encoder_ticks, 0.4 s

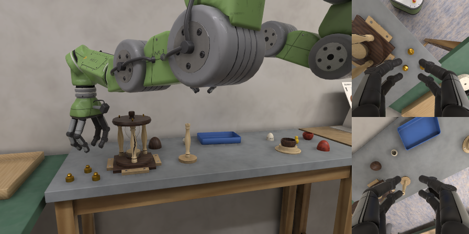R joints 0 2 95 18 116 153 -101, 543 -194 262, 0 0 -100, -80 -60 0, 37, tips 18 -27 147, 18 26 147, -18 26 147, -18 -26 147. L joints 6 6 65 29 43 -124 -33, 579 248 111, 1 0 -100, -33 94 0, 34, tips 19 25 146, 18 -25 147, -18 -25 146, -18 25 146. Torso joints 824. Base. Camera -131 440 334, 79 -58 -20, -60 -80 -1
2044,2066,3135,2252,3365,3791,901,37,18,-27,147,18,26,147,-18,26,147,-18,-26,147,2114,2119,2791,2377,2541,637,1669,34,19,25,146,18,-25,147,-18,-25,146,-18,25,146,824,0,0,2048

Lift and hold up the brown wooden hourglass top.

2044,2066,3134,2252,3365,3790,901,37,18,-27,147,18,26,147,-18,26,147,-18,-26,147,2092,2178,2905,2299,2658,460,1632,34,19,26,147,18,-25,146,-18,-25,147,-18,26,146,824,0,0,2048
